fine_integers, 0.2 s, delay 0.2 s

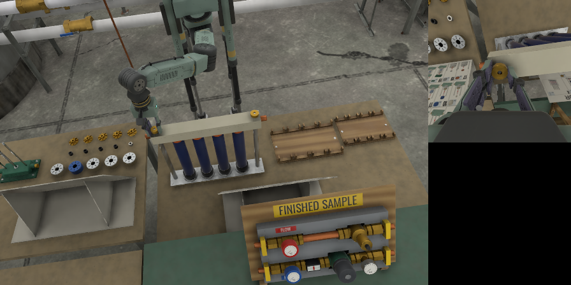R 807 -219 1055, 0 0 -100, 15 99 1, 28. Base. Camera 1644 56 2007, -61 -5 -79, 10 99 -13
80713,-21857,105458,2356,31289,75,2843,0,0,0

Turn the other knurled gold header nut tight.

80898,-21943,105460,4077,31022,79,1893,8,3,3
